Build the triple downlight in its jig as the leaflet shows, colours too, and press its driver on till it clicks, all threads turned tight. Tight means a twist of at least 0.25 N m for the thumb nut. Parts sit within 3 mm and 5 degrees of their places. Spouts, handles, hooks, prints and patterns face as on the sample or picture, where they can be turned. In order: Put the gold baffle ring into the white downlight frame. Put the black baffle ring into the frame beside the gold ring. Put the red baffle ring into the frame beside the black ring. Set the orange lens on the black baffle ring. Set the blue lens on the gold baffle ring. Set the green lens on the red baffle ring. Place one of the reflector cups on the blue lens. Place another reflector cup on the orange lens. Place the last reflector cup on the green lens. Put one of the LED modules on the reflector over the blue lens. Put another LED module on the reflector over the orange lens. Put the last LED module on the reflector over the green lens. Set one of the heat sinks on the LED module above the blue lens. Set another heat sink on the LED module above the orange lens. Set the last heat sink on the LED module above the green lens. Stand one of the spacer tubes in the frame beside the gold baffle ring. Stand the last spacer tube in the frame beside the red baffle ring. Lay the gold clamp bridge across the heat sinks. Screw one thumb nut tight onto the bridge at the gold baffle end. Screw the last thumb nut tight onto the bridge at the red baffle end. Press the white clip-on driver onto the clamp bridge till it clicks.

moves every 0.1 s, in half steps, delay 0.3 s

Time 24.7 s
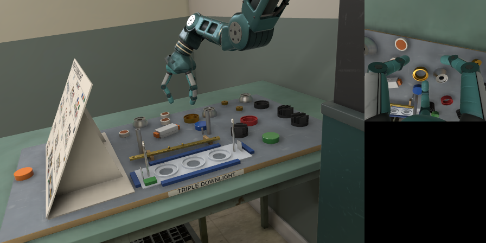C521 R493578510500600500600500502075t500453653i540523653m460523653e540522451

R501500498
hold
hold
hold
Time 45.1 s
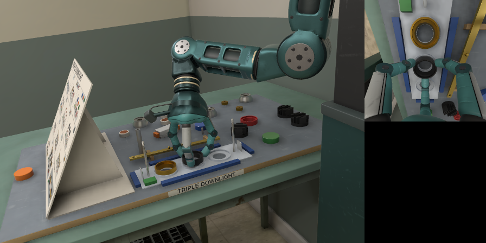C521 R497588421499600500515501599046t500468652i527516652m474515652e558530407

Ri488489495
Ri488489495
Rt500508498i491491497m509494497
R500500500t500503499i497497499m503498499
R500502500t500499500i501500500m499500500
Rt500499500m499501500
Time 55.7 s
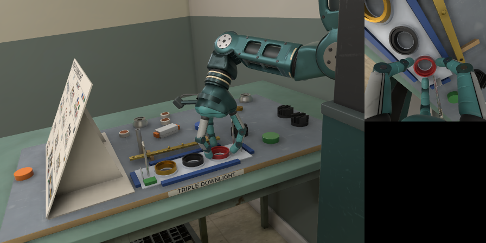C521 R514585428500600500570500572056t500463652i531518652m469518652e573530394

R503404510498510499500
R509424533500520500500t500499500
R517448557500532500500
R525472573499538497500
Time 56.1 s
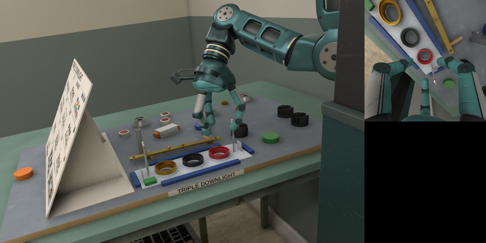C521 R514567428499600499572501569058t500463652i532519653m467519653e571530396

R526484580499538497500i501500500
R528490582501538498500
R526494580503536499500
R522498570503532499500
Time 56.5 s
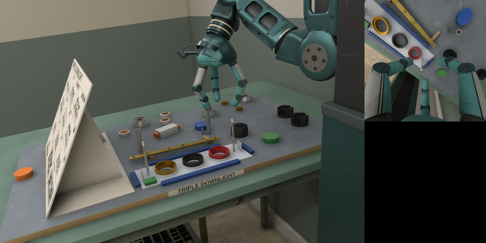C521 R518560442500600499587501550059t500462652i532519653m467519653e565531401

R516500555501526498500
R512500538501518498500
R508500524503512499500
R504500512
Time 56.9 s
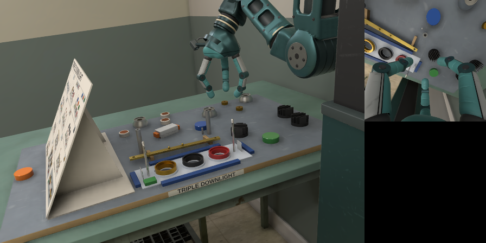C521 R523559457500600499596500528059t500462652i533519653m467519653e562531408

hold
hold
hold
B500500502
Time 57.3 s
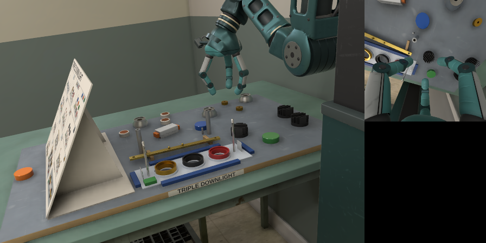C521 R524559460500600500597500523059t500462652i533519653m467519653e562530409

B499500507
B498500516
B497500525
B497500533
B496500541
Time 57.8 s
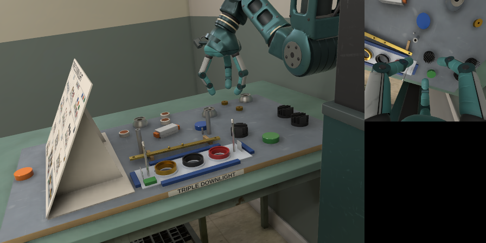C521 R523559459500600500597500525059t500462652i533519653m467519653e562530408

B495500549
R498500499 B494500555
B494500561
B493500567
